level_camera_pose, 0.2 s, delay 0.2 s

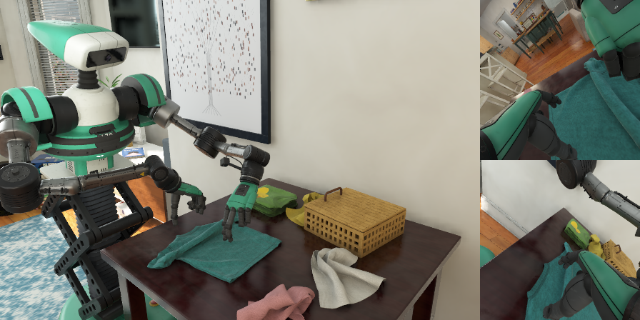R -180 536 1063, 2 100 0, 66 -1 75, 85, tips 15 -3 124, 24 97 125, 7 97 125, -10 40 66, -21 39 60. L -25 539 976, -1 100 -2, 48 2 88, 90, tips 15 6 124, 23 -99 126, 6 -99 126, -10 -40 66, -21 -39 59. Camera 1352, -1 32 95, 100 3 0
R455634516502600500566499575085t500500500i500500500m500500500r500500500l500500500 L494635494499600498548502588090t500500500i500500500m500500500r500500500l500500500

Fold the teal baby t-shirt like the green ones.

R457641518502600500566498575085i500499500l500501500 L492642492499600498552502585090l500499499
